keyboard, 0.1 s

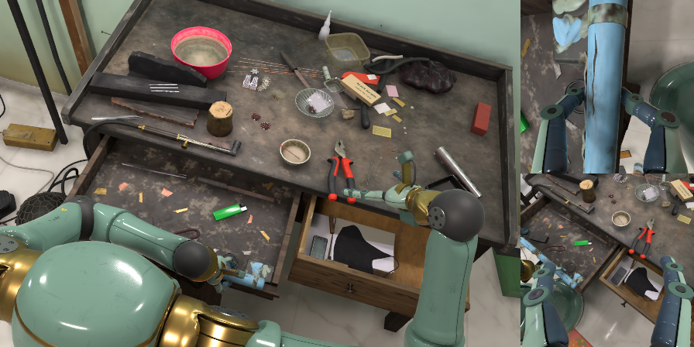R 257 605 437, -32 64 70, 91 -1 43, 83, tips 0 -50 96, 0 49 97. L 58 948 417, 46 86 21, -24 35 -90, 15, tips 0 12 94, 0 -14 97. Camera 979, 10 81 58, 99 -13 0

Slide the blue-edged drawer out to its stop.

L> a1 f1 s3 x14
